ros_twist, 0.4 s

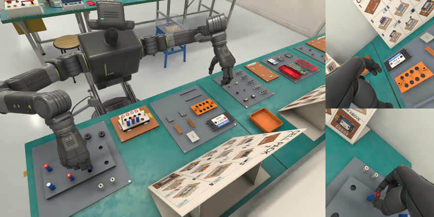R 631 -283 70, 0 0 -100, 100 0 0, 2, tips 15 33 124, 16 57 125, 7 43 68, -10 40 60, -21 40 55. L 553 338 148, 0 0 -100, -100 0 0, 73, tips 15 -3 124, 24 -91 125, 6 -91 125, -10 -41 66, -21 -39 60. Base. Camera 960 -217 639, -55 37 -75, 50 86 5

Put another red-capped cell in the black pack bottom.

right_twist: {linear: {x: -0.075, y: 0.177, z: 0.061}, angular: {x: 0.00, y: 0.00, z: 0.00}}
right_gripper: {position: 0.000}
right_thumb: {thumb_x: 0.000, thumb_y: 0.000, thumb_z: 0.000}
right_index: {index_x: 0.000, index_y: 0.000, index_z: 0.000}
right_middle: {middle_x: 0.000, middle_y: 0.000, middle_z: -0.008}
right_ring: {ring_x: 0.000, ring_y: 0.001, ring_z: -0.003}
right_little: {little_x: -0.001, little_y: 0.003, little_z: -0.006}
left_twist: {linear: {x: 0.000, y: 0.001, z: 0.000}, angular: {x: 0.00, y: 0.00, z: 0.00}}
left_gripper: {position: 0.074}
left_thumb: {thumb_x: 0.000, thumb_y: 0.000, thumb_z: 0.000}
left_index: {index_x: 0.000, index_y: 0.000, index_z: 0.000}
left_middle: {middle_x: 0.000, middle_y: 0.000, middle_z: 0.000}
left_ring: {ring_x: 0.000, ring_y: 0.000, ring_z: 0.000}
left_little: {little_x: 0.000, little_y: 0.000, little_z: 0.000}
cmd_vel: {linear: {x: 0.000, y: 0.000}, angular: {z: 0.000}}
